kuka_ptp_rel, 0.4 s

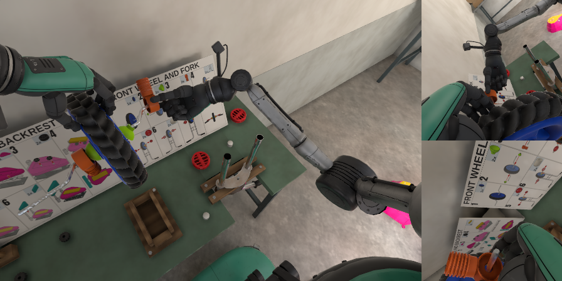R joints 27 12 -14 87 66 -65 103, 578 -20 364, 21 97 14, 43 4 -90, 22, tips 14 21 124, 14 72 125, 7 45 63, -10 43 56, -22 42 51. L joints 91 45 -78 85 112 -72 -45, 517 120 468, 7 0 -100, -13 99 -1, 44, tips 15 -17 125, 21 -76 126, 4 -76 125, -12 -75 122, -28 -71 109. Torso joints 396. Base. Camera 192 106 804, 42 -34 -84, -57 -82 5

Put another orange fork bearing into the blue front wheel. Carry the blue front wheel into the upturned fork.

R: PTP_REL {A1 0.00, A2 0.33, A3 -2.48, A4 0.66, A5 -0.38, A6 2.01, A7 1.75}
R: GRIP(6.5)
L: PTP_REL {A1 -0.05, A2 0.05, A3 -0.02, A4 0.16, A5 -0.05, A6 0.09, A7 0.07}
L: GRIP(29.3)
